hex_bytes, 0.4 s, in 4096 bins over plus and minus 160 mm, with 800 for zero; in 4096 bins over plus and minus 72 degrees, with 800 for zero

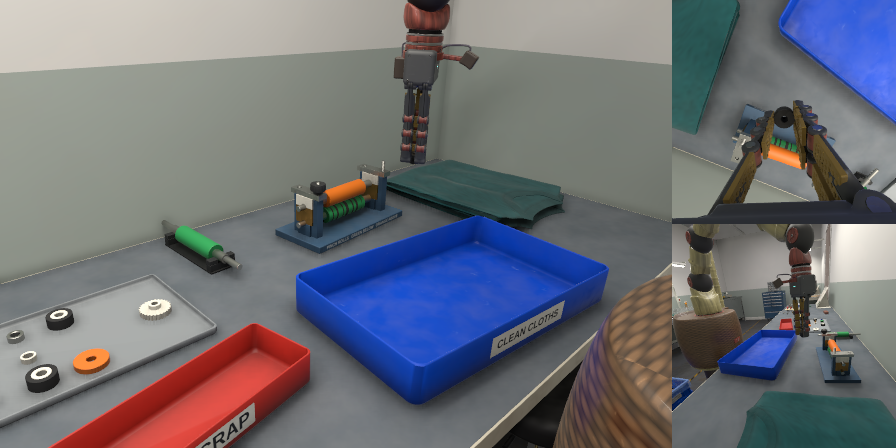R 152 257 956, 0 100 0, -27 0 -96, 25. Base. Camera 434, 1 39 92, 100 -2 0

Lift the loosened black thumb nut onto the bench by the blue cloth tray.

8D98D19F7807806A60E03800800800
